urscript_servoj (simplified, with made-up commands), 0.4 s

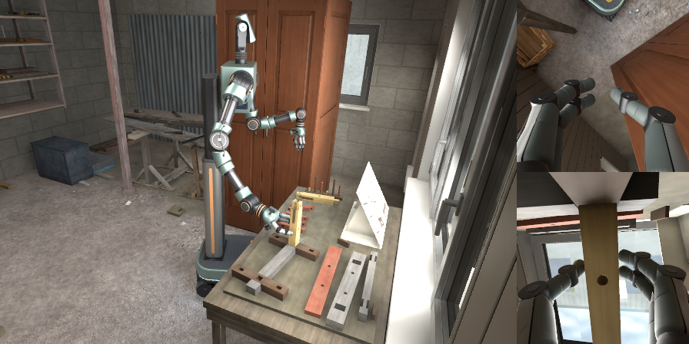R joints -26 40 58 -121 -35 90, 348 -680 116, 84 -49 -22, 50 86 1, 40, tips 0 -29 145, 12 27 146, -12 27 147. L joints 2 1 107 1 -109 -60, 422 244 171, 0 1 -100, -49 87 0, 19, tips 0 18 146, 12 -18 147, -12 -17 147. Torso joints 878. Base. Camera 235 -1907 915, -3 92 -40, 100 5 3
right: servoj([-0.4573, 0.6929, 1.0161, -2.1179, -0.6071, 1.5785])
right: rq_move(175)
right: set_thumb([0.000, -0.029, 0.145])
right: set_index([0.012, 0.027, 0.146])
right: set_middle([-0.012, 0.027, 0.147])
left: servoj([0.0407, 0.0224, 1.8683, 0.0191, -1.9054, -1.0506])
left: rq_move(217)
left: set_thumb([0.000, 0.018, 0.146])
left: set_index([0.012, -0.018, 0.147])
left: set_middle([-0.012, -0.017, 0.147])
set_torso([0.878])
set_base([0.000, 0.000, 0.0000])

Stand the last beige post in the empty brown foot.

right: servoj([-0.6385, 0.7226, 1.2171, -1.9128, -0.6349, 1.4138])
right: rq_move(149)
right: set_thumb([0.000, -0.036, 0.145])
right: set_index([0.012, 0.034, 0.146])
right: set_middle([-0.012, 0.034, 0.147])
left: servoj([0.0412, 0.0225, 1.8659, 0.0193, -1.9037, -1.0506])
left: rq_move(219)
left: set_thumb([0.000, 0.018, 0.145])
set_base([0.000, 0.000, -0.0002])
